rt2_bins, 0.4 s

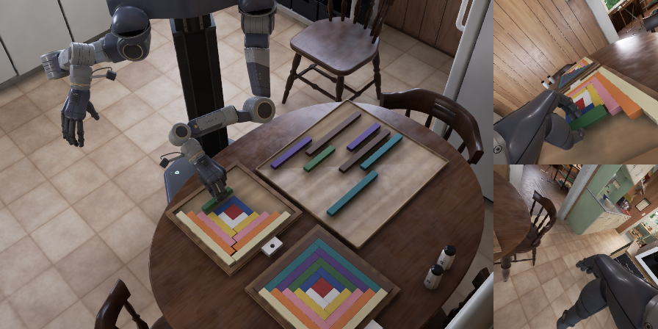R 332 -401 264, 0 0 -100, 88 -48 0, 96, tips 15 -12 123, 21 106 124, 4 106 125, -13 107 122, -28 104 102. L 519 -42 43, 30 18 -94, -79 -50 -35, 18, tips 14 -30 124, 23 -63 125, 7 -64 125, -10 -43 56, -22 -42 51. Base. Camera 1575 -97 1434, -64 10 -76, 21 98 -5

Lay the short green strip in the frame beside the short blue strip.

0 128 128 128 128 128 128 0 128 128 128 128 128 128 128 128 128 128 128 128 128 128 128 131 128 121 128 128 128 201 126 143 132 129 119 131 128 121 131 128 128 128 128 128 128 128 128 128
